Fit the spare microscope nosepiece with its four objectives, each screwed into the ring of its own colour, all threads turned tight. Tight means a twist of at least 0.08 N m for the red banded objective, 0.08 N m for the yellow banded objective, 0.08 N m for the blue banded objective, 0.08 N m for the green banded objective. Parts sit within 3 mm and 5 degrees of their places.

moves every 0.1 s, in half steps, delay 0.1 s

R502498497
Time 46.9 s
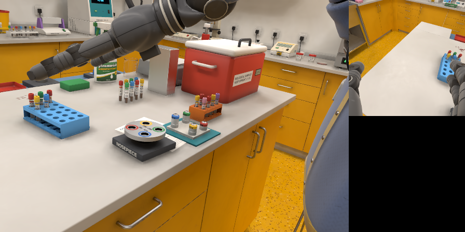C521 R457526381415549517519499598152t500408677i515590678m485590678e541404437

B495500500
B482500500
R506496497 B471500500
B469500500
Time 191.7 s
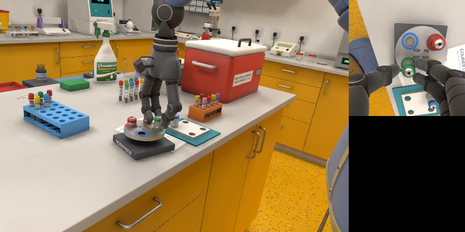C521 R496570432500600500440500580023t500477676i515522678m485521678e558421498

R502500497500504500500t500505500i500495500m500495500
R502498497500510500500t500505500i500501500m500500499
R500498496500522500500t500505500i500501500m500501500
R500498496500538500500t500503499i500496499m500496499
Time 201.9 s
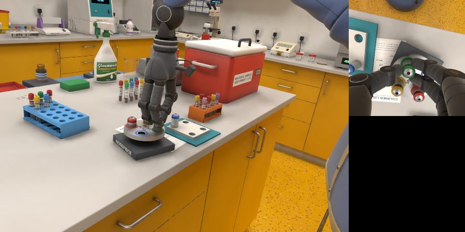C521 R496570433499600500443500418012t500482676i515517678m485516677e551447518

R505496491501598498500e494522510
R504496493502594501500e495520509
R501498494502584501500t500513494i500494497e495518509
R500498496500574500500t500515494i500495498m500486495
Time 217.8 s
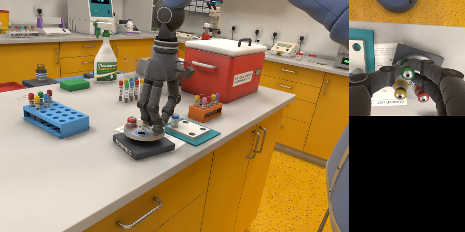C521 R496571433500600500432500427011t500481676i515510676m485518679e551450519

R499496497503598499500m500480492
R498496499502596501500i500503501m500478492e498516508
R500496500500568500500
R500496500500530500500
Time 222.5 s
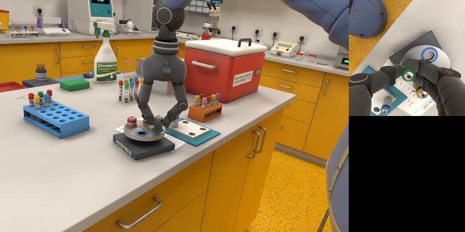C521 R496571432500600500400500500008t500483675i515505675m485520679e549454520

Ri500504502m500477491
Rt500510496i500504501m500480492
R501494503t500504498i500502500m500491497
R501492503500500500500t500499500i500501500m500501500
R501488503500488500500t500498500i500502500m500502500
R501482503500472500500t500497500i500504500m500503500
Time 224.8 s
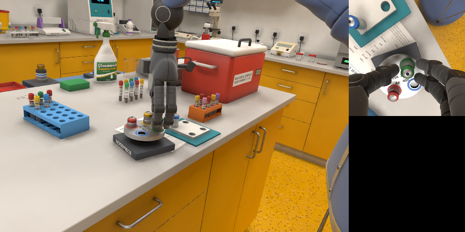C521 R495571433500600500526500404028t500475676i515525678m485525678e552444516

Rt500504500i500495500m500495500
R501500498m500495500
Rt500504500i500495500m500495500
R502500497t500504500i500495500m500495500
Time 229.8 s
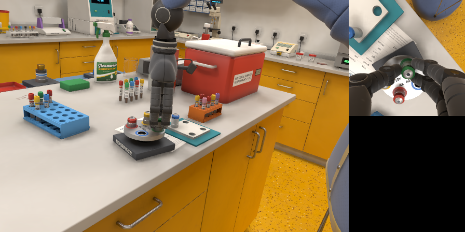C521 R495571433500600500504500400014t500481677i515517678m485517678e551446517

R504498497502596501500m500490497e497518510
R503498495503598499500t500512495i500494498m500489496
R501498494501598498500t500513495i500494498m500486495e493520508
R500498496500600500500t500515494i500495498m500483494
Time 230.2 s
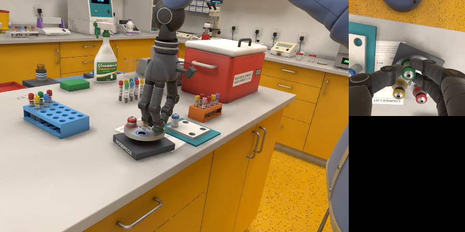C521 R496572433500600500439500421012t500482676i515513677m485519679e551449519

R499498497502600501500i500498499e496520511
R498496499502600501500t500515494m500480493
R497496498502596501500m500479492e497518510
R497498501500566500500
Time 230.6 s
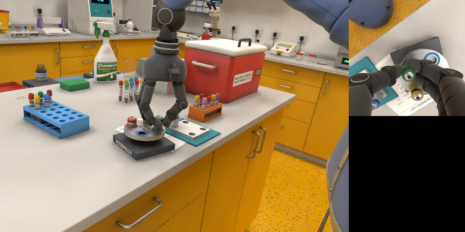C521 R497572432500600500402500482009t500484676i515508675m485521680e549453520

R499496502500528500500i500504502m500478491
hold
R498496503i500507503m500477491
Rt500512495i500506502m500480493
R498494503t500505498i500502501m500492498
R498492503t500499500i500501500m500501500
R498488503500490500500t500498500i500502500m500502500
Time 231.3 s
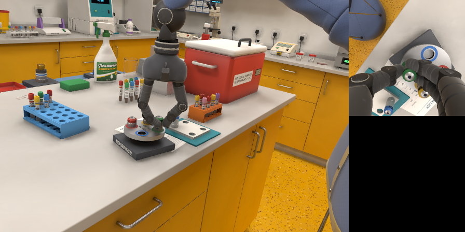C521 R497572432500600500400500502008t500483676i515506675m485522680e549455521

R500482504500472500500t500497500i500504500m500503500
R500480504500446500500t500497500i500505500m500504500e511480497
R500484504500420500500t500493500i500514501m500505499e510476494
R497488505500404500500i500516501m500501498e510478494
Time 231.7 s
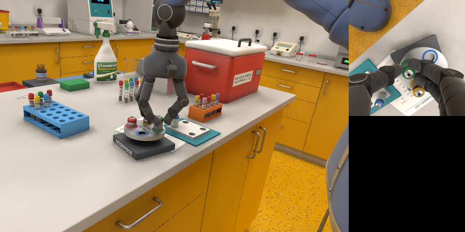C521 R496569432500600500404500473017t500479676i515512676m485525680e550452521

R498492503500402500500i500516501e507484495
R498496499500402500500i500510501m500498499e506486494
R499498497500402500500i500502501
R499498497500402500500i500498501e505486496
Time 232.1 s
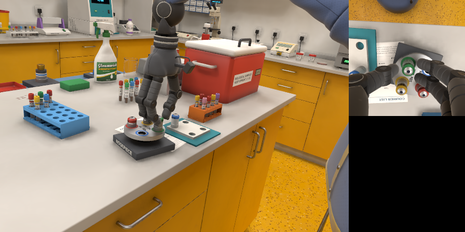C521 R496568433500600500446500416030t500474677i515528677m485526678e552448519

R499500497500410500500i500497501
R499504497500422500500e502490497
R499508497500434500500
R499510497500446500500i500499500
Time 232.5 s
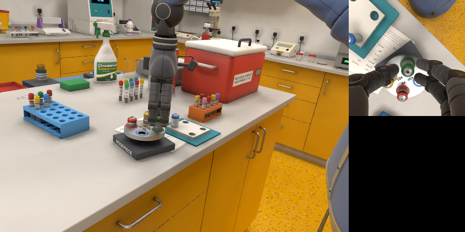C521 R495569433500600500506500400029t500474677i515525678m485525678e552445517

R499508497500466500500
hold
hold
hold
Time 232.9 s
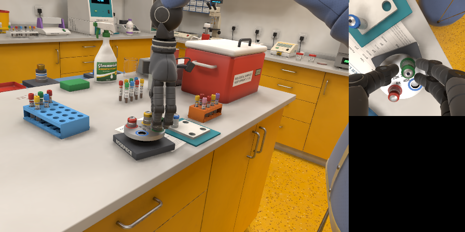C521 R495571433500600500526500404029t500474677i515525678m485525678e552445516

R502498497t500505500i500495500m500495500
R501500498
R501502498t500505500i500495500m500495500
Rt500505500i500495500m500495500
R502500497500504500500t500505500i500495500m500495500
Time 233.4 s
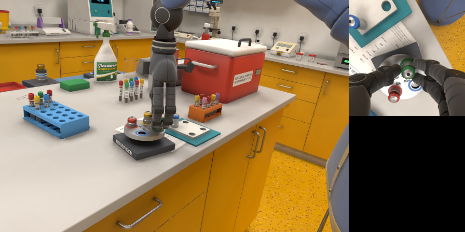C521 R495572433500600500526500403019t500479677i515520678m485520678e551445517

R502498497500510500500t500499500i500495500m500495500e503502504
R502498497500522500500t500499500i500499500m500498500e502504505
R502498497500538500500t500507497i500496498m500496498
R504498497502564501500t500514495i500493497m500493497e498516512
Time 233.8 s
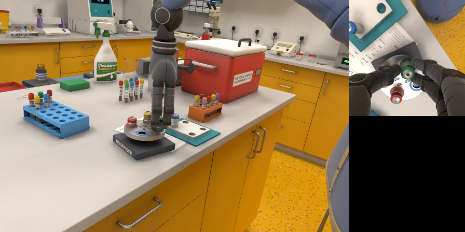C521 R495572433500600500514500401016t500478677i515517679m485517679e552445517

R504498497502586501500t500518493i500490496m500489496
R502498497500596500500t500512496i500494498m500492497e498520512
R503498495500598500500t500512495i500494497m500490496
R500498496502598501500t500513495i500494498m500487495e495520509
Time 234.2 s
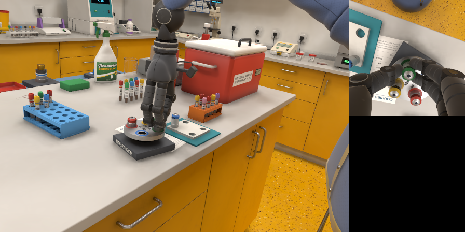C521 R496572433500600500453500412011t500482676i515513677m485519678e551449519

R498498495502598501500t500514494i500495498m500484494
R497496496500600500500i500497499e496518507
R497496498500600500500t500515494m500482493
R498496499502596501500i500503501m500480493
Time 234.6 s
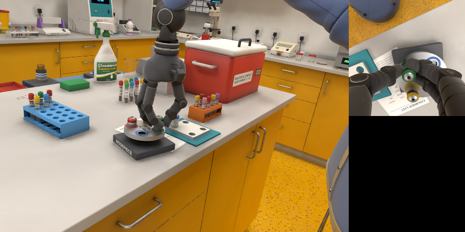C521 R497572432500600500406500465009t500483676i515507675m485521679e550452520

R497496501500566500500e499512506
R497496501500528500500
Ri500507502m500478491
hold
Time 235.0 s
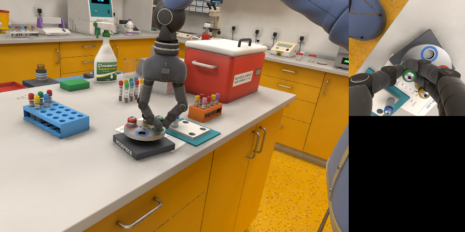C521 R497572432500600500400500502007t500484676i515505674m485521679e549454521

Rt500512495i500507502m500481493
R498494503t500505498i500503501m500492498
Rt500499500i500501500m500501500
R498490503t500498500i500502500m500502500
R498486503t500497500i500504500m500503500
R499468502t500496500i500506501m500504500e518464492
R500448504502498501500t500489500i500520502m500509499e531436485
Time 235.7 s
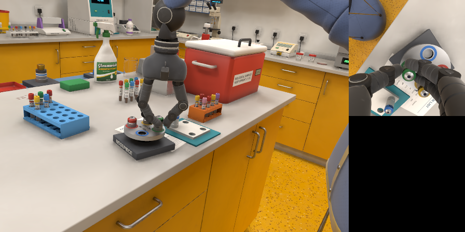C521 R496571432500600500400500503012t500480676i515506675m485524679e549454521

R506442515503474511500t500488500i500525502e547440501
R512452523503440523500i500522502m500504499e566458530
R516470529510420531500i500511501e570476544
R516484529515412534500i500502501e564488545
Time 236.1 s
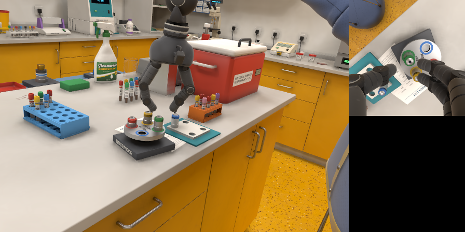C521 R498560436488599501404489474040t500469676i515530677m485531678e559442522

R515492527523410529500i500499501e554494539
R512496523527410525500e544500532
R511498522531410515500e537502528
R510498524532412504500e530504524
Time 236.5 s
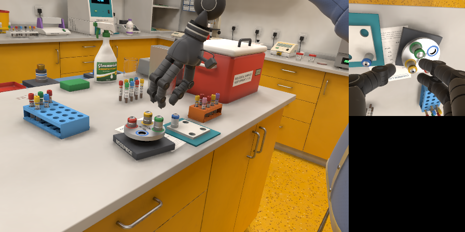C521 R500559442467594503445483418040t500468676i515531678m485531678e571439529

R510498524532414500500e521520528
R509498521533416498500e517522528
R509498521532416495500e517512519
R509500521535414494500e519506515
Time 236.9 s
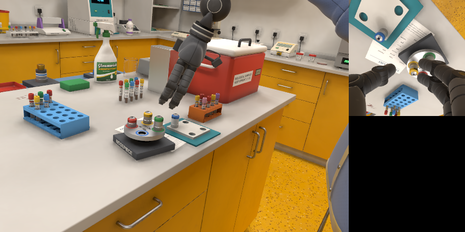C521 R501559448465594504506506400040t500468676i515530678m485531678e576441534

R510502519534414496500e519504515
R509504521532414495500e520506513
R507504520532416493500e516508516
R507506520531416490500e515510515
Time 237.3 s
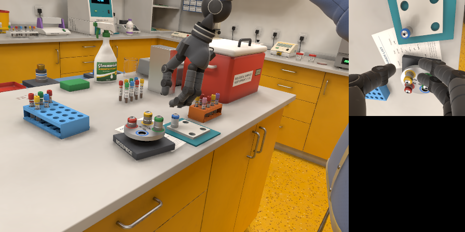C521 R503560453466594505564527428040t500468676i515530678m485531678e580441536

R507508520528418486500e513506514
R505508519522420480500e509508512
R505508519516424475500e503508506
R504510521511424472500e498510503
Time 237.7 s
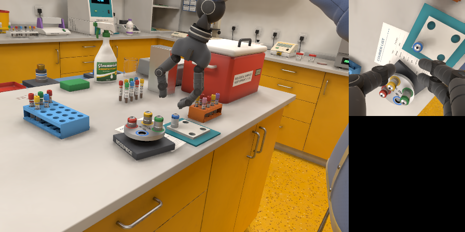C521 R505562458475597504595526484040t500468676i515530678m485531678e582442538

R506512522508426470500e490510501
R506512522505430471500e486506497
R504512521499440477500e488510498
R505510516498456483500e491508500
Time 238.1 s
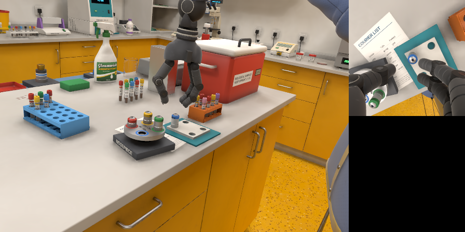C521 R506566463494600501593505536040t500468676i515530678m485531678e580443538

R503504506499478493500
hold
R502496497
hold
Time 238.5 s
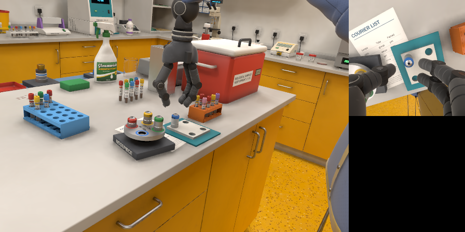C521 R506567465500600500587500549040t500468676i515530678m485531678e579444537

R501504498t500501501
R502520497t500503499i500497499m500496499
R502536497t500501500i500498500m500498500
R502544497t500503499i500498499m500498499
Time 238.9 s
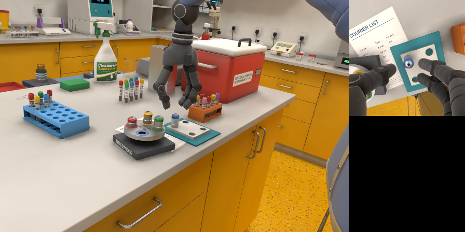C521 R507570465500600500587500549038t500470676i515529678m485530678e578445538

R502542497t500507499i500494499m500494499
R500530496t500499500i500500501m500500501
R502518497t500504499i500496499m500496499
Rt500498501i500501501m500500501
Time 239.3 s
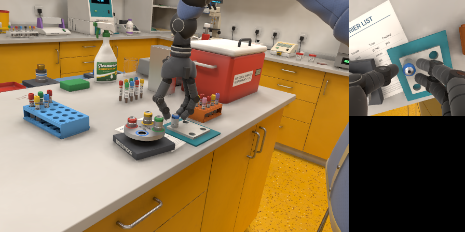C521 R507578465500600500587500549032t500473675i515526678m485527678e574450539

R501498498t500503500i500498499m500498499
Rt500505499i500496499m500496499
Rt500499500i500501500m500501500
Rt500502501i500497501m500497501
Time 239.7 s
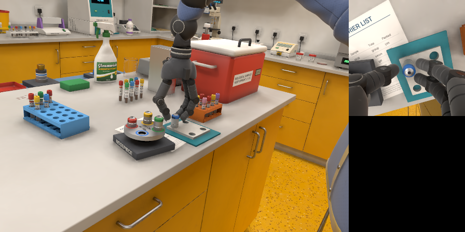C521 R507579465500600500587500549026t500476675i515524677m485524677e574451539

Rt500501501
Rt500503501i500496501m500496501
Rt500504500i500495500m500495500
Rt500504501i500495500m500495500
Rt500504500i500494500m500494500
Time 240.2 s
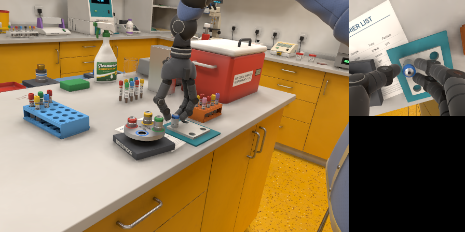C521 R507579465500600500587500549022t500477676i515521678m485521678e574451539

Rt500505500i500495500m500494500
Rt500501500i500499500m500499500
Rt500506498i500496498m500496498
Rt500511495i500492496m500491496
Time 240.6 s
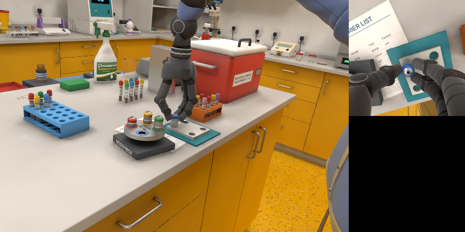C521 R507579465500600500587500549016t500480677i515518679m485518679e574451539

Rt500516493i500488495m500487495
hold
R502488497i500488496e503492495
R502466497
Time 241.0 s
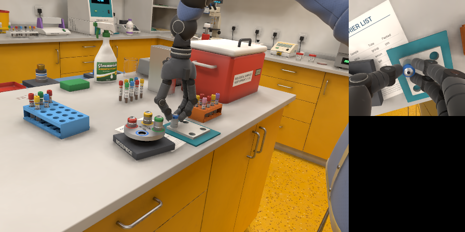C521 R507579465500600500587500549012t500482676i515517678m485517678e574451539

R500440496500492500500
R498416492500470500500
R489408478500446500500e516446472
R478422453501424498500e490442453
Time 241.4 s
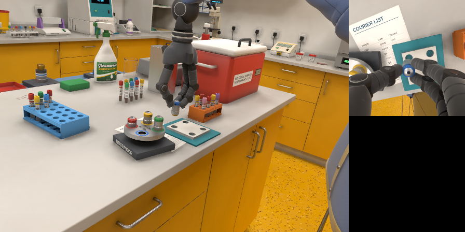C521 R506565464499600500579501561012t500482676i515517678m485517678e578444537

R467442431501410498500e466452442
R460466420500406500500e452466439
R460484420500406500500e447474438
R461494418498404499500e444480436
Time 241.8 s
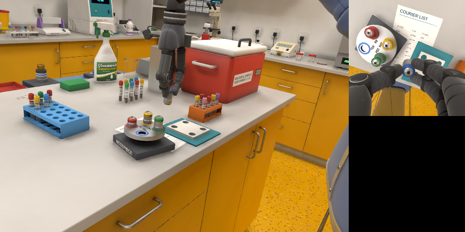C521 R499555450500600501525499597012t500482676i515517678m485517678e572433525

R460498416497406501500e443484434
R458498412497410501500e443484429
R460498416499422502500
R467498431499446502500
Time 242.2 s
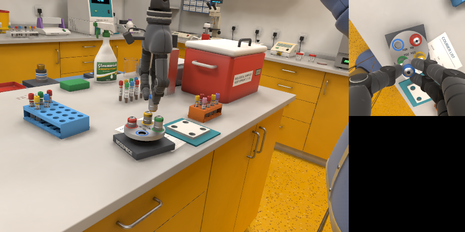C521 R490555432501600501458500591012t500482676i515517678m485517678e560428509

R479498452499468502500
R491498479
hold
R503498499500500500500
